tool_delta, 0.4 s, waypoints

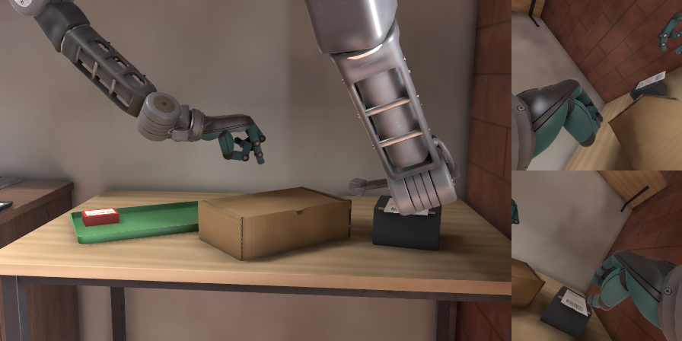R 254 168 880, 20 62 76, 21 -79 58, 23, tips 15 28 125, 23 66 126, 6 66 125, -10 40 66. L 6 168 1103, 56 79 23, -75 61 -26, 0, tips 21 -44 80, 18 -47 124, 6 -44 74, -10 -40 66. Base. Camera 1095, 0 17 99, 100 0 0

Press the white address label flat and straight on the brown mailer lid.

R503470569500500500499t500500500r500500499 L500500500t500500500i500499500m500500500r500500500 B500500500
